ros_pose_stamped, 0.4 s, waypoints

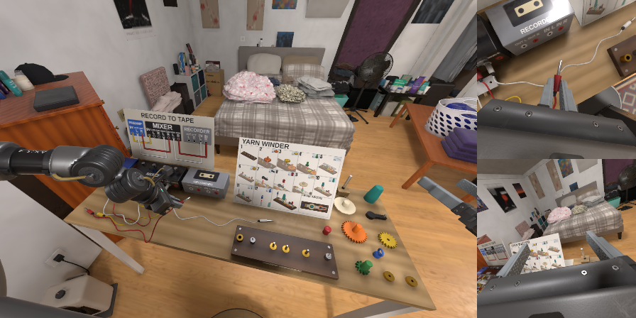R 449 -418 1149, 96 26 -7, 24 -95 -18, 110. L 452 288 914, 37 -27 -89, -67 -74 -6, 13. Base. Camera 139 12 1439, 74 11 -66, 15 -99 0
right_pose: {position: {x: 0.4492, y: -0.4180, z: 1.1485}, orientation: {x: -0.731, y: -0.030, z: -0.665, w: 0.150}}
right_gripper: {position: 0.1100}
left_pose: {position: {x: 0.4515, y: 0.2877, z: 0.9139}, orientation: {x: 0.903, y: -0.358, z: 0.230, w: 0.061}}
left_gripper: {position: 0.0125}
base: {forward: 0.0000, left: 0.0000, turn_left: 0.000}

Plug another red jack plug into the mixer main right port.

right_pose: {position: {x: 0.4494, y: -0.4181, z: 1.1485}, orientation: {x: -0.731, y: -0.030, z: -0.665, w: 0.150}}
left_pose: {position: {x: 0.5071, y: 0.3698, z: 0.8980}, orientation: {x: 0.956, y: -0.155, z: 0.247, w: -0.014}}
left_gripper: {position: 0.0005}
base: {forward: 0.0001, left: 0.0000, turn_left: 0.000}
